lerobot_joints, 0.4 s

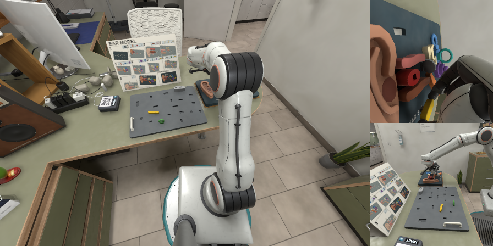R joints -10 31 86 -83 102 32, 612 -100 60, -53 -41 -74, 61 -79 0, 26, tips 22 35 176, 22 101 178, 9 64 89, -14 60 80, -31 59 72. Torso joints 297. Camera 13 157 602, 56 0 -83, 0 -100 0
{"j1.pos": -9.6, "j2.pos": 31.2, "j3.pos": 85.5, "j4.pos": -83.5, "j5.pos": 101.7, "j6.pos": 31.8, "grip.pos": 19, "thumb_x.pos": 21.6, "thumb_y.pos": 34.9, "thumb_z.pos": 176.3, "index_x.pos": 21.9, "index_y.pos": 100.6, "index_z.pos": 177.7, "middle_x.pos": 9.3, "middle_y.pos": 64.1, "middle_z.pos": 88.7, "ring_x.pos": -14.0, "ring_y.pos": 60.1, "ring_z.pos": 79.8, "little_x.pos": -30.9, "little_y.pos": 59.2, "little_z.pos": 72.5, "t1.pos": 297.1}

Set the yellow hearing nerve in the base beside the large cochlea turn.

{"j1.pos": -9.4, "j2.pos": 29.8, "j3.pos": 87.4, "j4.pos": -81.5, "j5.pos": 98.7, "j6.pos": 34.1, "grip.pos": 8, "thumb_x.pos": 22.4, "thumb_y.pos": 44.4, "thumb_z.pos": 174.5, "index_x.pos": 22.9, "index_y.pos": 91.8, "index_z.pos": 175.8, "middle_x.pos": 9.3, "middle_y.pos": 64.1, "middle_z.pos": 88.6, "ring_x.pos": -14.2, "ring_y.pos": 60.5, "ring_z.pos": 79.6, "little_x.pos": -30.4, "little_y.pos": 59.2, "little_z.pos": 72.4, "t1.pos": 297.1}
